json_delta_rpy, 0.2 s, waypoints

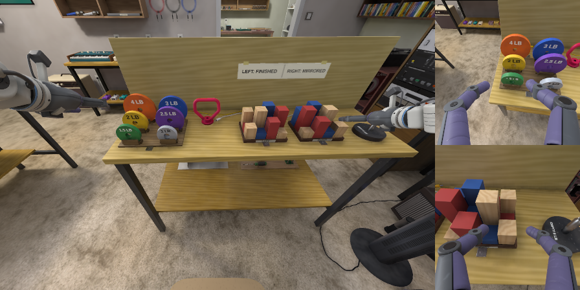R 616 -516 116, 84 2 -55, 2 -100 0, 62, tips 0 -39 146, 0 39 147. L 501 351 221, 79 14 -59, 18 -98 0, 60, tips 0 39 146, 0 -37 147. Base. Head 0 41. Camera 121 -1 422, 75 0 -66, 0 -100 0

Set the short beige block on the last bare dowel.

{"right": {"position": {"x": -34.1, "y": -1.7, "z": 37.9}, "rotation": {"roll": 0.0, "pitch": 0.1, "yaw": 0.1}, "grip": 0.48, "thumb": {"thumb_x": 0.0, "thumb_y": -0.1, "thumb_z": 0.0}}, "left": {"position": {"x": 0.0, "y": 0.0, "z": -0.4}, "rotation": {"roll": -0.1, "pitch": 0.0, "yaw": 0.0}, "grip": 0.48, "thumb": {"thumb_x": 0.0, "thumb_y": -0.2, "thumb_z": 0.0}, "index": {"index_x": 0.0, "index_y": -0.3, "index_z": 0.0}}}
